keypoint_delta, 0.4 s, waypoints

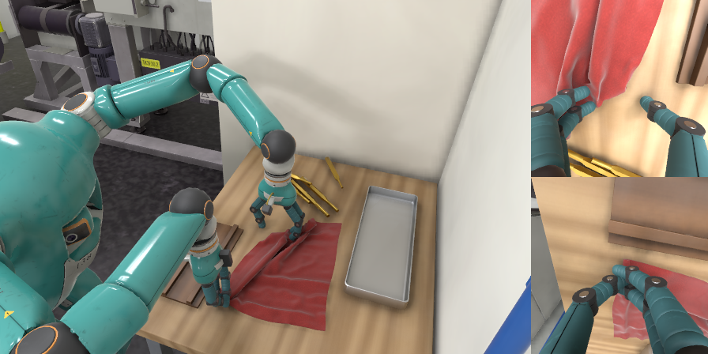R -85 681 489, 16 98 -7, 13 5 99, 0, tips 0 7 141, 12 -1 146, -12 -5 144. L 33 686 704, 0 100 0, -93 0 38, 63, tips 0 37 145, 12 -47 145, -12 -41 146. Base. Camera 1583, 1 60 80, 100 -1 0

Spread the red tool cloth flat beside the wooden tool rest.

R500500500t500512492i500483489m500488493 L501501500507500497493500503t500499500i500507502m500507501 B500500500
